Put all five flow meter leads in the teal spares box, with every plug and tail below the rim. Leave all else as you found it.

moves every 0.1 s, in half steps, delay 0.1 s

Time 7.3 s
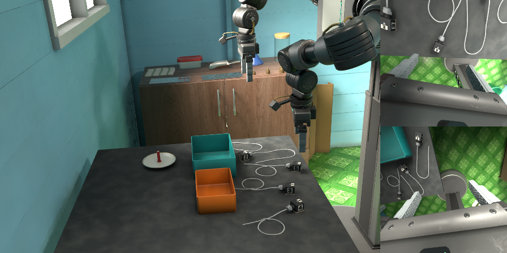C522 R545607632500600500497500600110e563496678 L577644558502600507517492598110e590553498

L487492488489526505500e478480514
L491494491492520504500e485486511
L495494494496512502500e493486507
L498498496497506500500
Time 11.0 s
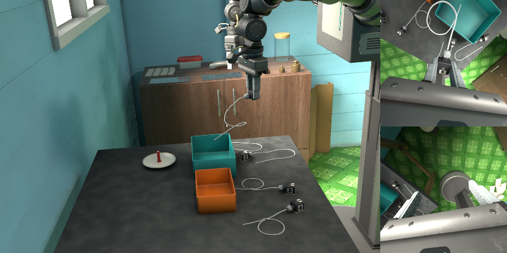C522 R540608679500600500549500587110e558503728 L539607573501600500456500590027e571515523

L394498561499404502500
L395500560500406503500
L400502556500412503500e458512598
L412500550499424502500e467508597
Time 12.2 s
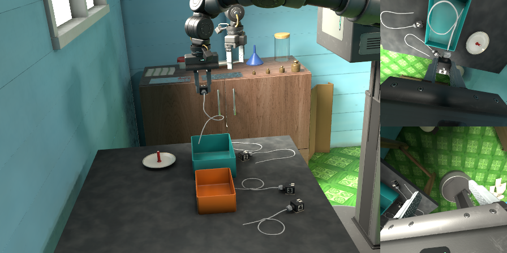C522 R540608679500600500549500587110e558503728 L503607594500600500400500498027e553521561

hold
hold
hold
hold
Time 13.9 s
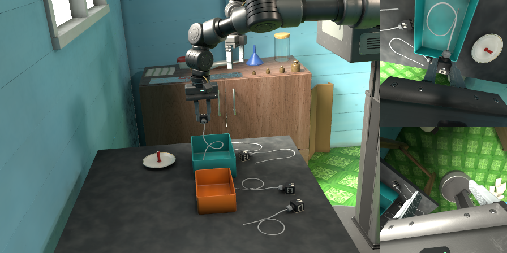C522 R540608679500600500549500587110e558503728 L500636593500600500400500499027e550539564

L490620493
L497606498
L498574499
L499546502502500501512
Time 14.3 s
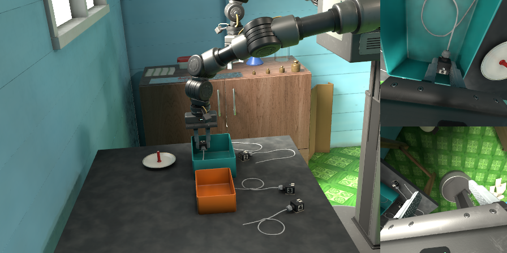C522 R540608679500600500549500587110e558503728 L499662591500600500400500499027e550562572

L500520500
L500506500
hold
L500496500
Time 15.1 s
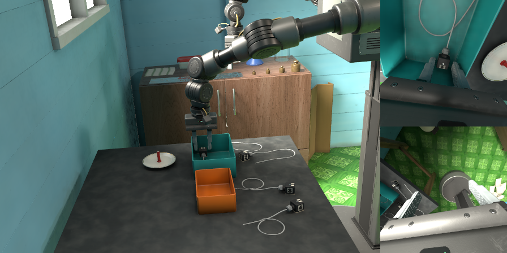C522 R540608679500600500549500587110e558503728 L499655591500600500400500499039e550557569

L519406494498518499500
L537436490500534500500
L560468482500556500500
L579490473498574499500
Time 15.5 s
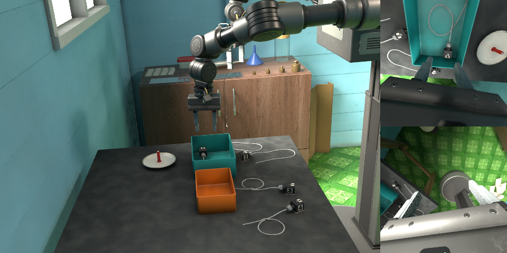C522 R540608680500600500549500587110e558503728 L504641590499600500401499517050e550546561

L588500470500586497500
L593502471500588497500e522466432
L589504473501584498500e520470448
L578508477501574498500e518478458
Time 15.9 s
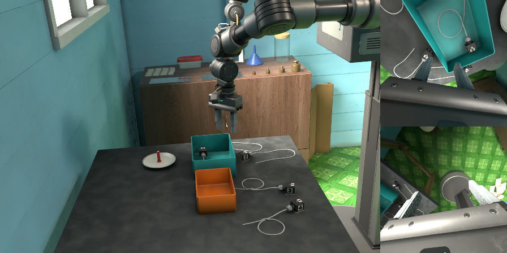C522 R540608679500600500549500587110e558503728 L525641583499600500435500576050e555536543

L557518482501554498500e514504463
L535524489498534499500e508530471
L516518495
L504508498500504500500
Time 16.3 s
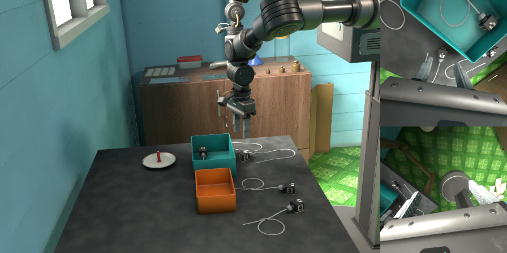C522 R540607679500600500549500587110e558503728 L533644581499600500459500591050e557538537

hold
hold
L505510504500496497500
L506524505
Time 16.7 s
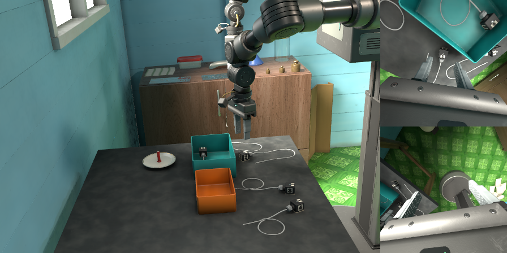C522 R540608680500600500549500587110e558503728 L533645581499600500459500591050e557540537

L503546502501496498500
L502564501500498500500
L502574501e502572501
L500572500e503568502
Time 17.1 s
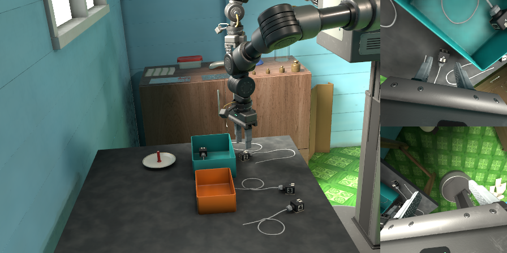C522 R540608679500600500549500587110e558503728 L534656581501600500457501590050e556547538

L501554496
L500532500502500501460
L502516501502500501460
L500502500499500502460
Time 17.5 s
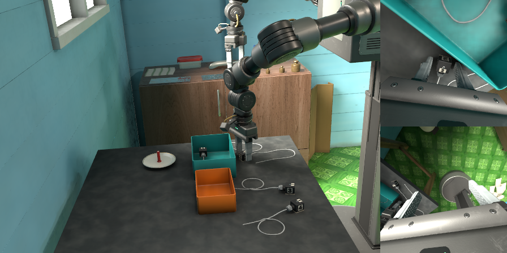C522 R540608679500600500549500587110e558503728 L534666581501600500457500590038e557558539

L500498500499500502462
L500500500500500500500
hold
L500496500
L500480500
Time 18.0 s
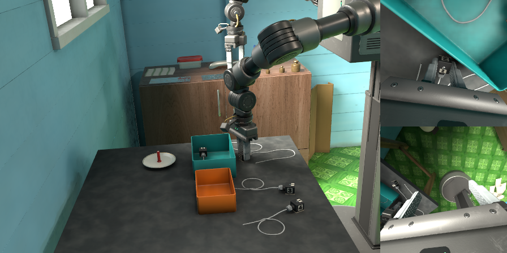C522 R540608679500600500549500587110e558503728 L534666581500600500457500590027e557558539

L500460500
L502424501
L500392500
L499372502e507406483
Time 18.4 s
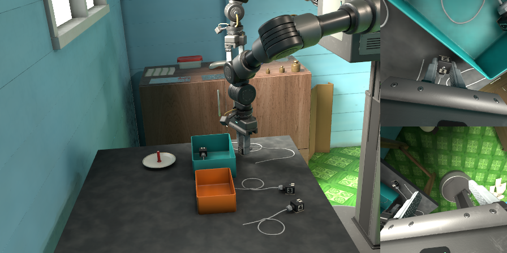C522 R540608679500600500549500587110e558503728 L534654581500600500457500590027e557548536

L500366500e511404488
L502364501e517404487
L500362500e521406491
L499362502500504497500e524406498
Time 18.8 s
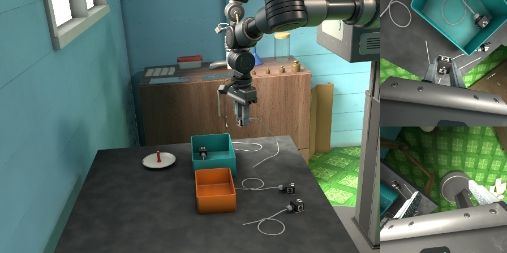C522 R540608680500600500549500587110e558503728 L534630581500600500457500590027e559532533

L498364503500512497500e528406503
L495360506500522500500e535390513
L494362508500532500500e538394520
L492372511498544499500e539398531
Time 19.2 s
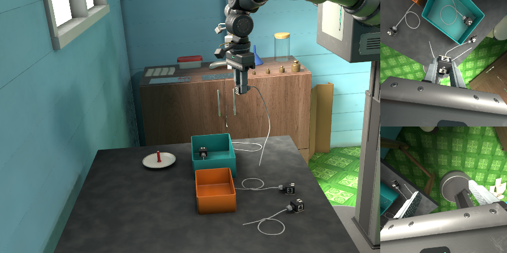C522 R540608679500600500549500587110e558503728 L533597582500600500468500595027e568506535

L489390512500554497500e538408540
L485420514500564500500e526432539
L483454517500574500500e511462533
L483482517500582500500e499486529
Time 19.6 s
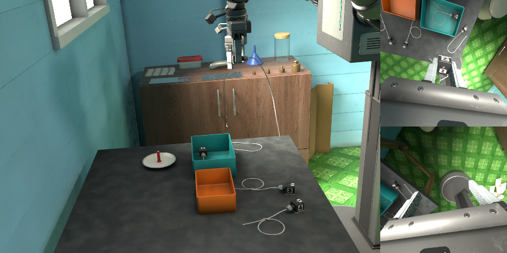C522 R540607680500600500549500587110e558503728 L531578584500600500503500600027e573493540

L482496519500590500500e493496527
L482502519500592500500e492496529
L482500519500590500500e495490531
L483498520502586501500e498488530
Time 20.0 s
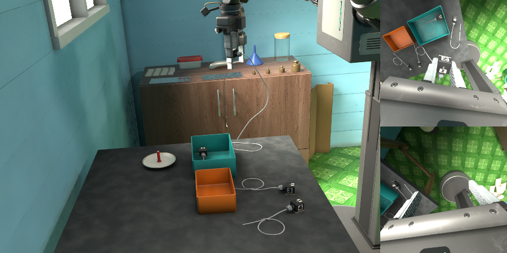C522 R540608679500600500549500587110e558503728 L527576588501600500562500579027e572490547

L484498518502578501500
L487500515500568500500
L489500512500558500500e494500518
L490500510500546500500e491508509
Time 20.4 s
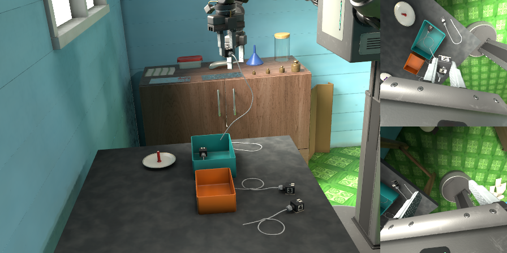C522 R540608680500600500549500587110e558503728 L524576592500600500595500532027e572488553

L493500507500536500500e491508506
L495500504500526500500e495502506
L498500503500514500500
L500500503500506500500
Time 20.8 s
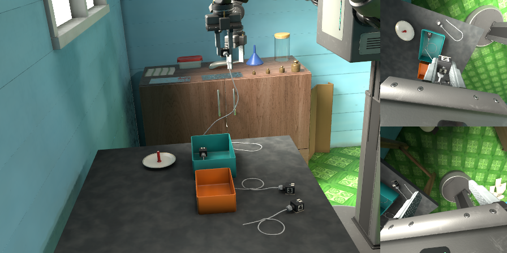C522 R540608679500600500549500587110e558503728 L522576593500600500600500504027e570489555

L502500501500502500500
hold
hold
hold
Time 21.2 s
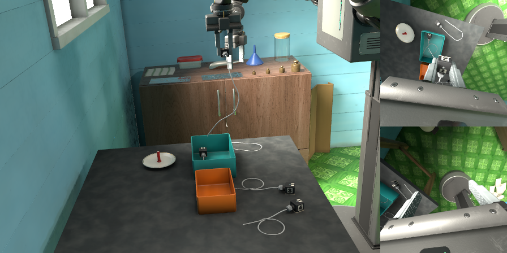C522 R540608679500600500549500587110e558503728 L522576594500600500600500501027e570489555

hold
L500510500
L500526500
L500554500
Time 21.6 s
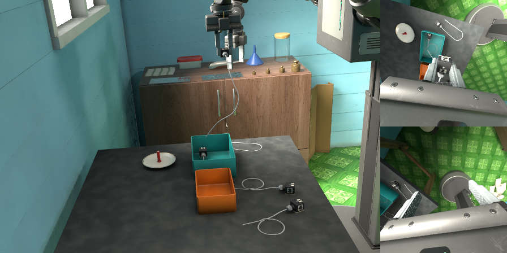C522 R540607680500600500549500587110e558503728 L522577594500600500600500501027e569491555

L497576500
L482598504
L466612510e449588510
L449620515
